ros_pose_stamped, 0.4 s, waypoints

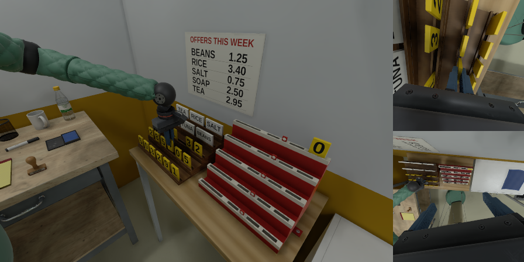R 654 -229 678, 0 0 -100, 0 -100 0, 110. L 660 165 45, 0 0 -100, -95 30 0, 7. Camera 199 -256 474, 72 45 -53, 51 -86 -3
right_pose: {position: {x: 0.6542, y: -0.2290, z: 0.6780}, orientation: {x: 1.000, y: 0.000, z: -0.001, w: 0.000}}
right_gripper: {position: 0.1100}
left_pose: {position: {x: 0.6600, y: 0.1651, z: 0.0452}, orientation: {x: -0.591, y: 0.807, z: 0.000, w: 0.001}}
left_gripper: {position: 0.0067}

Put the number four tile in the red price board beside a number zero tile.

right_pose: {position: {x: 0.6530, y: -0.2286, z: 0.6784}, orientation: {x: 1.000, y: 0.000, z: -0.001, w: 0.000}}
left_pose: {position: {x: 0.6633, y: 0.1276, z: 0.1304}, orientation: {x: -0.591, y: 0.806, z: 0.001, w: 0.001}}
left_gripper: {position: 0.0000}
